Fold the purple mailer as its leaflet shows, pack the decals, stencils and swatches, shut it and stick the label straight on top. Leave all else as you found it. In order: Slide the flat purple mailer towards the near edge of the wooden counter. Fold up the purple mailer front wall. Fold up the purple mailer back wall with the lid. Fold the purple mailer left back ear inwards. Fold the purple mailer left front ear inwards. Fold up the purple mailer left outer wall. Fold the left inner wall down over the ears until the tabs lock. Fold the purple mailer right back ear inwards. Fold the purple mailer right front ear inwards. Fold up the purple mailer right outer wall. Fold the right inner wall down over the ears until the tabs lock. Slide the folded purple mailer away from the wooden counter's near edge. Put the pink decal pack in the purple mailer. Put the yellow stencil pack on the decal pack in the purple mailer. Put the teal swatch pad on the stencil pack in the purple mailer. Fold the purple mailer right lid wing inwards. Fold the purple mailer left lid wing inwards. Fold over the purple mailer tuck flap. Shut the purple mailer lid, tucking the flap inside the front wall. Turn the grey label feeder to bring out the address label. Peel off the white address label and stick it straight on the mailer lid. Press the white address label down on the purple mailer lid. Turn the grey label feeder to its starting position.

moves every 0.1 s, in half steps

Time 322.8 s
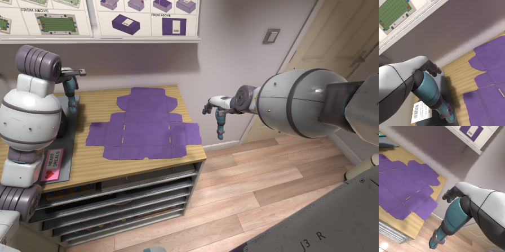C548 R544644386499600500465499594119t521486652i530630654m506630655e576524272 L403642401501600500535500406119t521513652i530370654m506370654e384673307

hold
B500499500
B499497501
B498495501
B496492502
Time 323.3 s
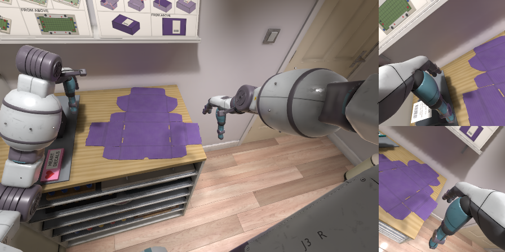C548 R545644386499600500465499594119t521486652i530630654m506630655e577524272 L403642401501600500535500406119t521513652i530370654m506370654e385673307

B495488502
B494485503
B493483503
B492481504
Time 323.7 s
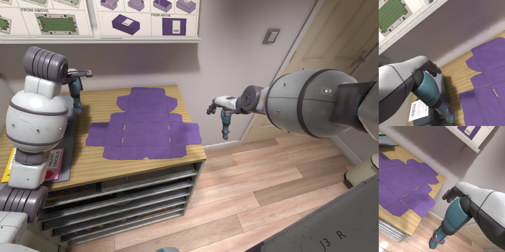C548 R550644386499600500464499593119t521486652i530630654m506630655e583524273 L408642400501600500535500406119t521513652i530370654m506370654e390673306

B492478504
B491476505
B489474506
B488472506
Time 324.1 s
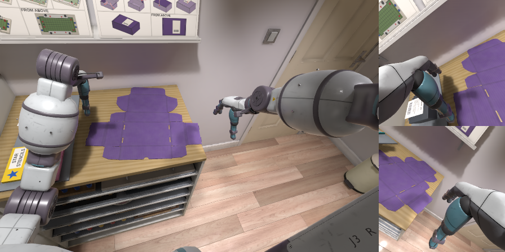C548 R558644387499600500463499593119t521486652i530630654m506630655e593524275 L416642399501600500537500407119t521513652i530370654m506370654e400673305

B488470506
B487468506
B486466507
B486464507
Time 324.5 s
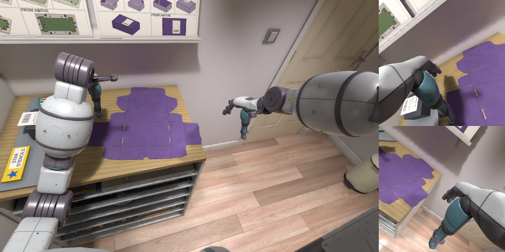C548 R570644389499600500461499592119t521486652i530630654m506630655e607524277 L428642397501600500539500408119t521513652i530370654m506370654e413673303

B486463507
B485463508
B485462508
B485461508
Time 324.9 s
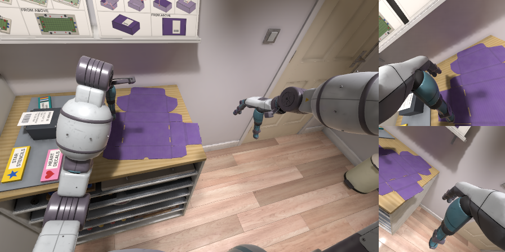C548 R583644391499600500459499591119t521486652i530630654m506630655e623524280 L441642396501600500541500409119t521513652i530370654m506370654e428673301

B484461508
B484460508
B484460508
B484460508
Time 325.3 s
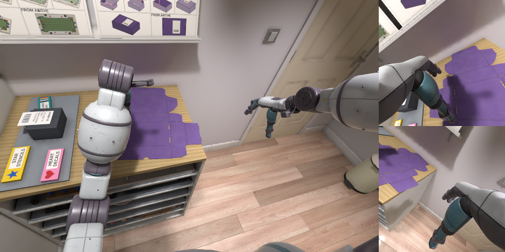C548 R595644393499600500457499590119t521486652i530630654m506630655e640524283 L453641395501600500543500410119t521513652i530370654m506370654e445673300

B484461508
B485462508
B485462508
B485463507
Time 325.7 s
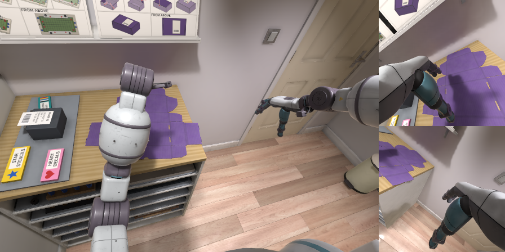C548 R611644396499600500455499589119t521486652i530630654m506630655e656524287 L468641394501600500545500411119t521513652i530370654m506370654e460673299

B486464507
B487466507
B487467507
B487469506
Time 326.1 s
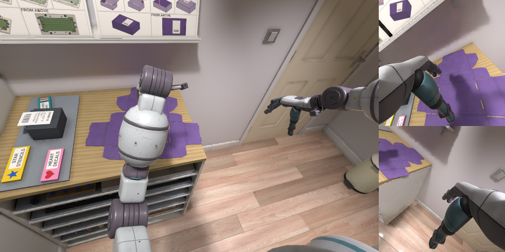C548 R623644398499600500453499588119t521486652i530630654m506630655e670524290 L481642394501600500547500412119t521513652i530370654m506370654e475673299

B488471506
B489473505
B490475505
B491478505
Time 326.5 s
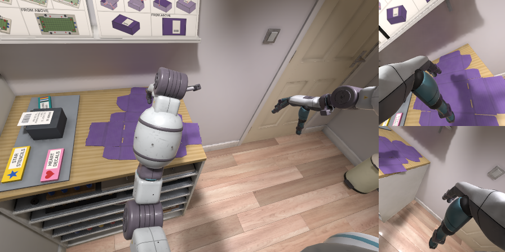C548 R632644400499600500452499587119t521486652i530630654m506630655e682524293 L490641394501600500548500412119t521513652i530370654m506370654e486673298

B492480504
B493482503
B494485503
B495488503
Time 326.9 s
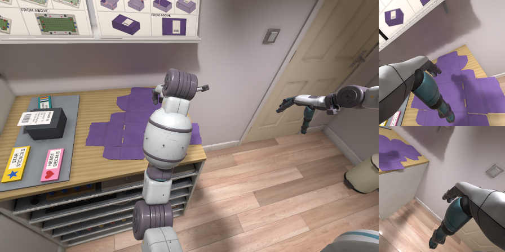C548 R639644402499600500451499587119t521486652i530630654m506630655e689524296 L497641394501600500549500413119t521513652i530370654m506370654e494673298

B496490502
B497493501
B498496501
hold
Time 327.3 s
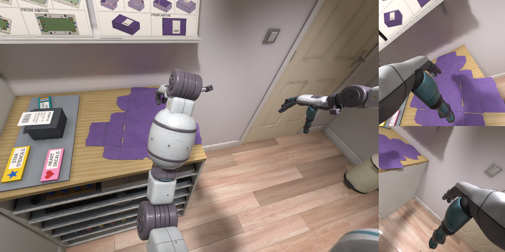C548 R642644403499600500450499587119t521486652i530630654m506630655e693524297 L500641394500600500550500413119t521513652i530370654m506370654e497673298

hold
hold
hold
hold
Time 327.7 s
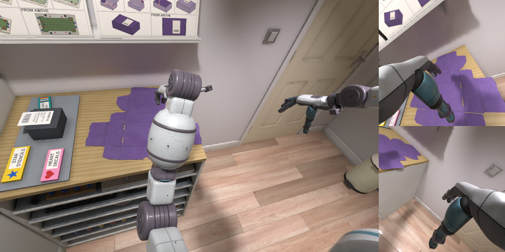C548 R641644403499600500450499587119t521486652i530630654m506630655e692524297 L499642394501600500550500413119t521513652i530370654m506370654e497673298

hold
R500494500e491488500 L500492500
R500478500e478468500 L500478500e513482503
R499460498e470448499 L499460498e521468503
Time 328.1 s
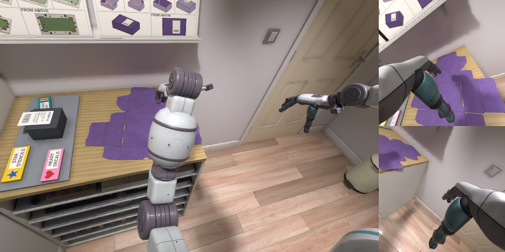C548 R642643403499600500450499587119t521486652i530630654m506630655e690521296 L500640394500600500550500413119t521513652i530370654m506370654e498671299

R499448498e470438497 L501448497501500502500e521456503
R500442500503500501500e470436495 L499440498501500502500e518448504
R500448500e475442495 L500446500e514450502
R500458500e487452500 L500454500e513456498
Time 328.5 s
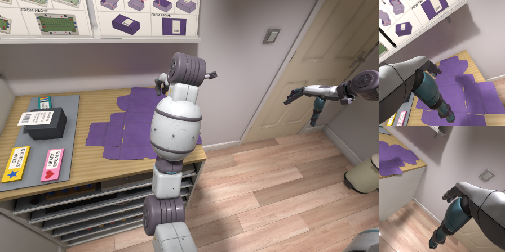C548 R642630403499600502450498587119t521486652i530630654m506630655e684508295 L500627393500600501550501413119t521513652i530370654m506370654e502661299

R500460500e496458500 L501460502e512458496
R501460502e498458501 L501462502e511460495
R500460500e497458504 L500462500e513460494
R500468500e497460508 L500468500e515462490
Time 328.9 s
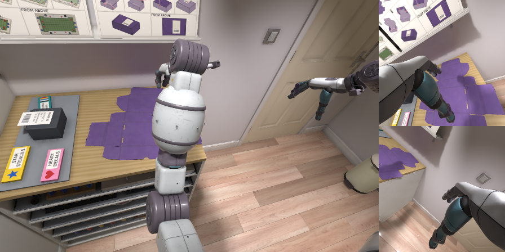C548 R642622403499600501450498587119t521486652i530630654m506630655e684498295 L500619394500600501550500413119t521513652i530370654m506370654e504651299

R500480500497500499500e501466515 L500484500e518472487
R499498503e501484515 L498502501e517490489
R499506503e497496508 L499510503499500498500
hold
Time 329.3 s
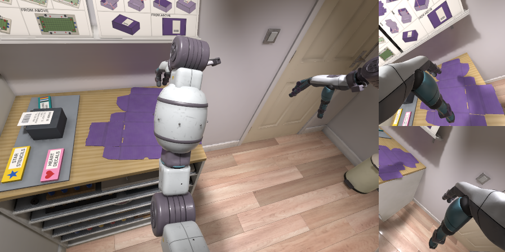C548 R642619403499600500450500587119t521486652i530630654m506630655e683494298 L500618394501600500550499413119t521513652i530370654m506370654e508648296

hold
hold
hold
hold
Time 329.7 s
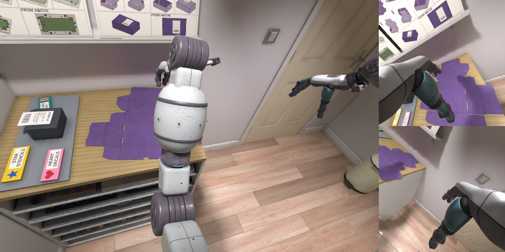C548 R641619403499600500450499587119t521486652i530630654m506630655e683494298 L499617394501600500550500413119t521513652i530370654m506370654e508648297

R501500502501500502500
R502500504504500503500
R502500504504502503500
R503502505504504504500
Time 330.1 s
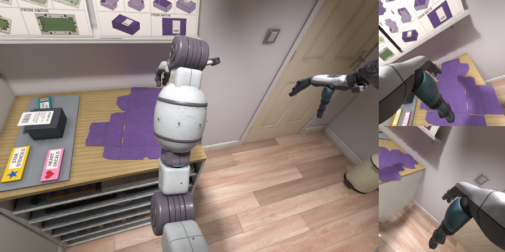C548 R642619404498600502450498587119t521486652i530630654m506630655e685495297 L499617394501600500550500413119t521513652i530370654m506370654e508648297

R502502508507504505500
R503502510510504506500
R501502511510504506500
R501502511509504509500
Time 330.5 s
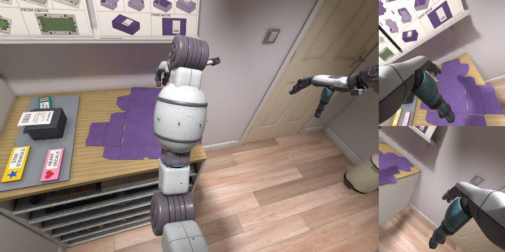C548 R642619405494600507453491588119t521486652i530630654m506630655e691498297 L499617394501600500550500413119t521513652i530370654m506370654e508648297

R502502513511506508500
R503502514513506509500
R500502513514508511500
R500504513513508512500
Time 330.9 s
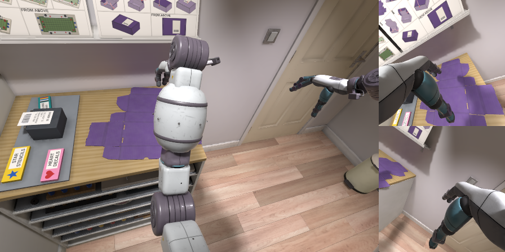C548 R642620409487598517459479589119t521486652i530630654m506630655e700504296 L499617394501600500550500413119t521513652i530370654m506370654e508648297

R501502515514510511500
R501504515515510513500
R498504514515510513500e559556497
R496504515515512513500e555560499
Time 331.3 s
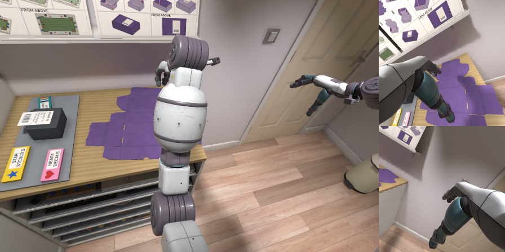C548 R641620413480594529468466588119t521486652i530630654m506630655e711514296 L499617394501600500550500413119t521513652i530370654m506370654e508648297

R496504515515514513500e552562501
R494506514515514513500e551566504 L500500500
R491504513513514513500e549570504
R490506512513516513500e547574508
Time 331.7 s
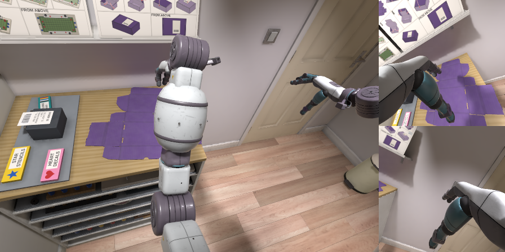C548 R640621416476588540480455587119t521486652i530630654m506630655e722528296 L500616394501600500550500413119t521513652i530370654m506370654e508648297

R488506508513518513500e543578510
R486504507511518513500e539582512
R483506506509518513500e535586516
R482506504507520514500e530588519
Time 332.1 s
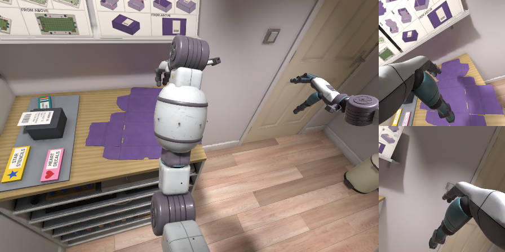C548 R637621419473581551498446584119t521486652i530630654m506630655e730545299 L500617394501600500550500413119t521513652i530370654m506370654e508648297

R482506504503522514500e524590521
R482510500495524516500e520592521
R484516495486528516500e514590524
R484524490476526514500e507586528
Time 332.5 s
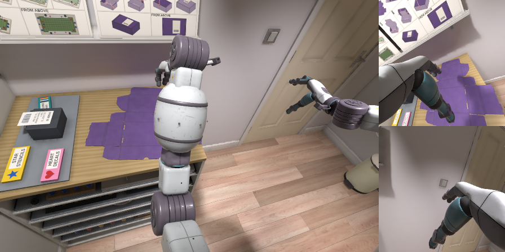C548 R634624419473580553521451585119t521486652i530630654m506630655e735565303 L500617394501600500550500413119t521513652i530370654m506370654e508648297

R478530487469522513500e497582535
R470534484465516511500e494582537
R464538487466510508500e482586545
R459538494470504504500e477582547
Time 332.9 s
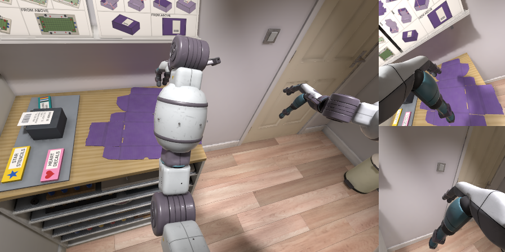C548 R627631415471589536535475590119t521486652i530630654m506630655e733583311 L500617394501600500550500413119t521513652i530370654m506370654e508648296

R453534501476500501500
R449536505479498499500
R447528511485498496500
R445528510487496496500
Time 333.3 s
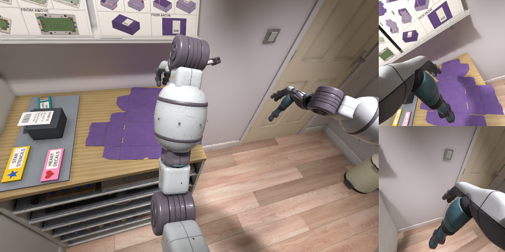C548 R617639415471593521534490594119t521486652i530630654m506630655e725600323 L500616394501600500550500413119t521513652i530370654m506370654e508648297

R439526508487494496500e448558553
R438524506487494496500e446554549
R435520504488492495500e439554548
R430518499488490495500e437548547
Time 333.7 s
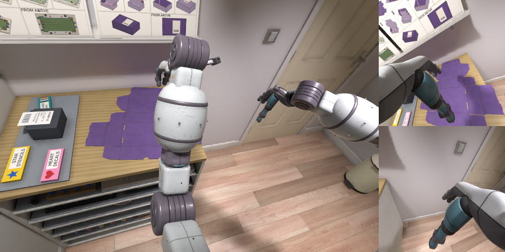C548 R605643416473596511530497595119t521486652i530630654m506630655e713612334 L500616394501600500550500413119t521513652i530370654m506370654e508648297

R428516496487490493500
R429512493489488492500
R428508491490488494500
R429506488490488494500
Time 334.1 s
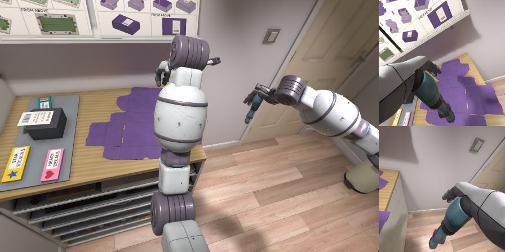C548 R588647414478597499520506598119t521486652i530630654m506630655e698621343 L499617394501600500550500413119t521513652i530370654m506370654e508648297

R430502486490488494500
R429498484489488492500
R433496482489486492500
R435494481492486493500
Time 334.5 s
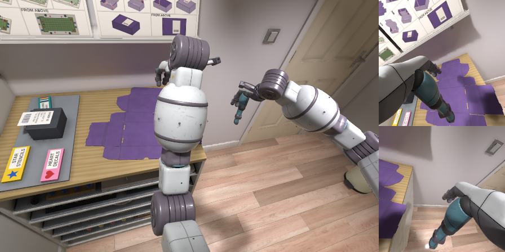C548 R573647410484598489511513599119t521486652i530630654m506630655e683625351 L499617394501600500550500413119t521513652i530370654m506370654e508648297

R439494481492488493500
R443492479492488493500
R445490479495486494500
R447490479495488494500
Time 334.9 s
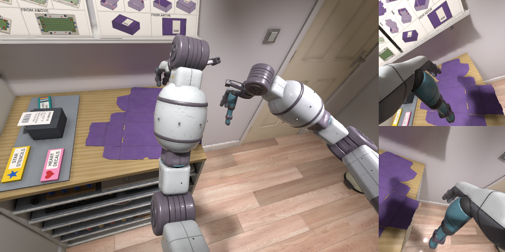C548 R562645406490598483504517598119t521486652i530630654m506630655e669627357 L500617394501600500550500413119t521513652i530370654m506370654e508648297

R452488479495488494500e445506516
R456490479495490494500e448506513
R462490481496490496500e454502512
R465488484497490495500
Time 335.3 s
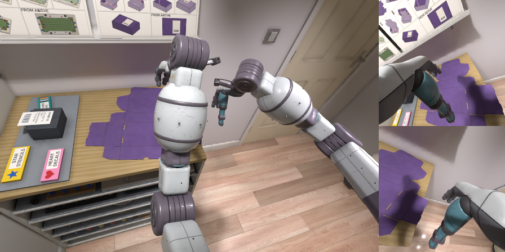C548 R552643402496598479496521598119t521486652i530630654m506630655e658627360 L499617394501600500550500413119t521513652i530370654m506370654e508648297

R470492484497492495500
R472490485498494496500
R478492487498494496500
R484494490498494496500
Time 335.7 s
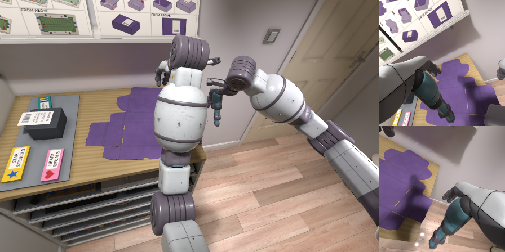C548 R546641398501597477491523597119t521486652i530630654m506630655e651626362 L499617394501600500550500413119t521513652i530370654m506370654e508648297

R486496494
R489496496497498499500
R494498496
hold
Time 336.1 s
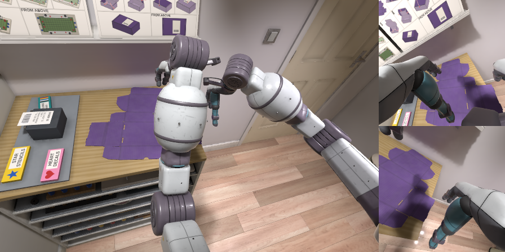C548 R543640397503597476489525596119t521486652i530630654m506630655e648626362 L499617394501600500550500413119t521513652i530370654m506370654e508648297

hold
hold
Le486496498
Le460490491
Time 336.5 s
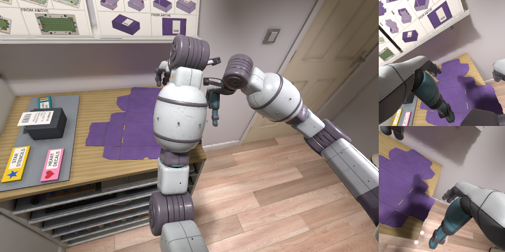C548 R543640396503597476489525596119t521486652i530630654m506630655e648626362 L500617394501600500550500413119t521513652i530370654m506370654e506648296

Le439484486
Le434480484
Le434476484
Le434472484
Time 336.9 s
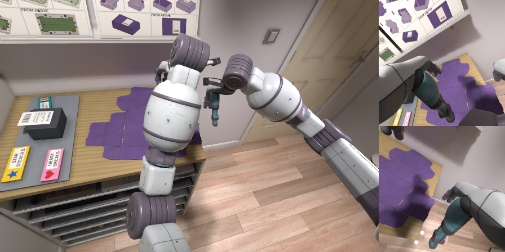C548 R543640396503597476489525596119t521486652i530630654m506630655e649626362 L500617394500600500550500413119t521513652i530370654m506370654e493644293

Le436470483
L499500498e440468483
Le461476488
hold
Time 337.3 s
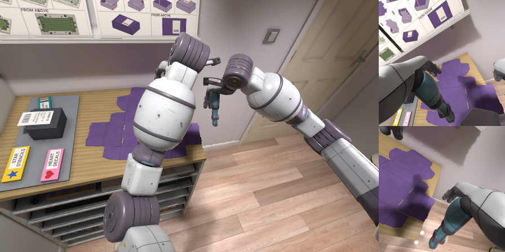C548 R543640396503597476489525596119t521486652i530630654m506630655e649626362 L499616394500600500550500413119t521513652i530370654m506370654e481637290

hold
hold
Li500499500
Lt500506498i500493497m500496498
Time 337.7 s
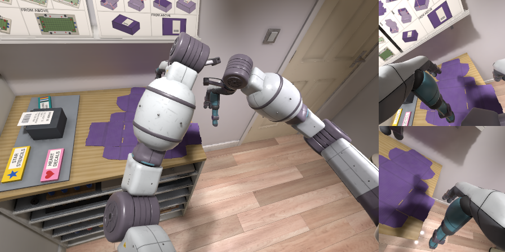C548 R543640396503597476489525596119t521486652i530630654m506630655e649626362 L500616394501600500550500413119t521514652i530370654m506370654e481637290

Lt498515493i500482490m500488493
Lt503525484i500475483m500478485
Lt505524481i500476481m500477483
Lt501514487m500487488
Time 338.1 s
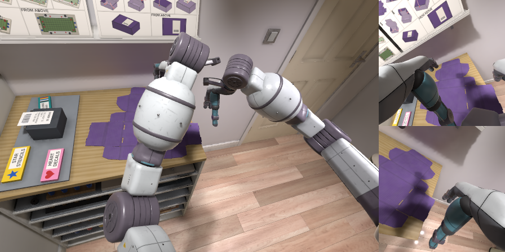C548 R543640396503597476489525596119t521486652i530630654m506630655e649626362 L500616394501600500550500413119t524538637i530348639m506348640e481637290

Lt498506493i500493491m500491491
Lt497502497i500497496
hold
Ri500501500
Rt500494498i500507497m500503498
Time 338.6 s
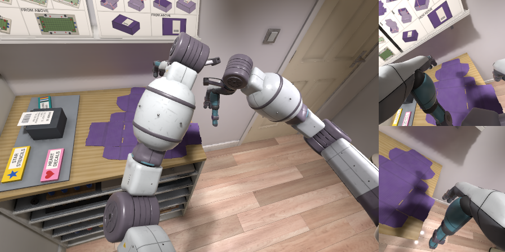C548 R543640396503597476489525596119t521486652i530630654m506630655e649626362 L500616394501600500550500413119t522544630i530340631m506340631e481638290

Rt498484492i500517490m500513492
Rt499477486i500524484m500519487
Rt501477483i500521483m500520485
Rt501485487i500514486m500517485
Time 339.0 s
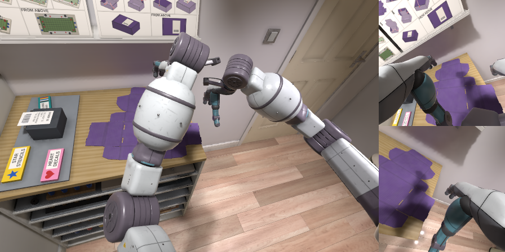C548 R543640396503597476489525596119t521463638i530652639m506649641e649626362 L500616394501600500550500413119t522544630i530340631m506340631e481638290

Rt501492492i500508492
Rt497498496m500506495
Rt500499498
R491510509t501503501i500496503m500498503 L483508502497502499500t500497502i500503503m500503503e480494492
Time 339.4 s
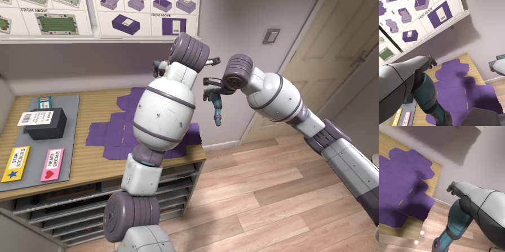C548 R543640396503597476489525596119t520456630i530660631m506660632e649626362 L500616394501600500550500413119t522544630i530340631m506340631e481637290

R461542533t502506504i500492506m500494506e479490506 L437532504495508498500t500494506i500506506m500506506e428476464
R434574551502500499500t501509509i500490509m500490509e456496506 L391556505492514497500t500491509i500509508m500509508e390458437
R427582555t500510509i500489509m500489509e447512502 L366566505490516494500t500489509i500510509m500510509e403466437
R438584547t500511509i500489509m500489509 L366566505490518494500t500489508i500511509m500511509e440488452
